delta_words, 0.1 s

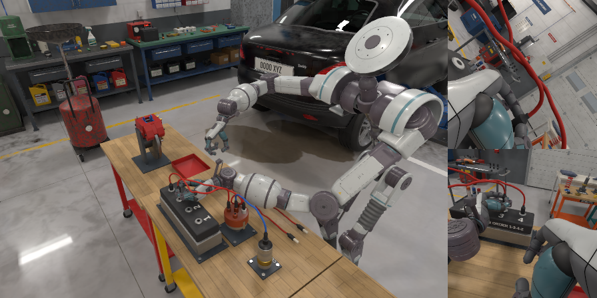R -56 817 1283, 19 92 -34, -88 0 -48, 16, tips 24 33 133, 25 84 135, 9 54 92. L -243 823 1006, -100 0 7, 7 1 100, 3, tips 25 -41 132, 27 -73 134, 9 -56 78. Base. Camera 1009, -2 52 85, 100 4 0

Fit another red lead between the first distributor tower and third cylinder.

R right 0 open 1t500500500i500500500m500500500 L right 2 down 4 tipaway 0 close 3t504474486i505523487m500501501 B500500500
